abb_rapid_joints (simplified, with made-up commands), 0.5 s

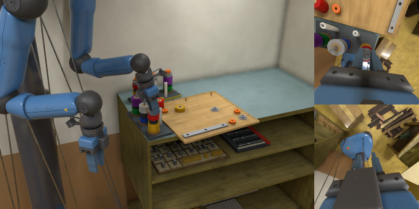R joints 9 -31 135 0 -104 0, 239 -239 124, 0 0 -100, -15 -99 0, 30. L joints -20 -19 125 -13 -99 -122, 341 173 122, 19 17 -97, 66 -76 0, 23. Torso joints 834. Base. Camera 623 -1094 808, -19 87 -46, 98 20 -1
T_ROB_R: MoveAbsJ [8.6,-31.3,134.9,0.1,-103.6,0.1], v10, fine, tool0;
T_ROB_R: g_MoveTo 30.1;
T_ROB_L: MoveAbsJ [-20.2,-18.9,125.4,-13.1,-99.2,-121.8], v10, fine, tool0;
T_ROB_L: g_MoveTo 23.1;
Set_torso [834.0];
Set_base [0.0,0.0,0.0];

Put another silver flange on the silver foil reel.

T_ROB_L: MoveAbsJ [-19.3,-18.3,126.2,-13.0,-100.3,-123.0], v10, fine, tool0;
T_ROB_L: g_MoveTo 35.2;
Set_base [-0.2,-0.1,0.0];
